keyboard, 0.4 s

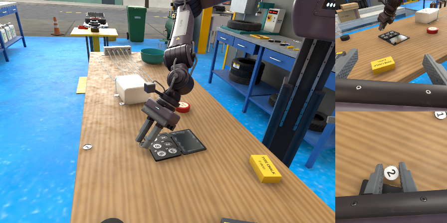R -44 385 493, -48 78 -40, -64 0 76, 25. L 479 268 450, -97 13 21, 23 21 95, 110. Camera 1228, 4 49 87, 100 -7 0

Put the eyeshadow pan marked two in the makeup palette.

R> d62 f4 w33 q1 x2
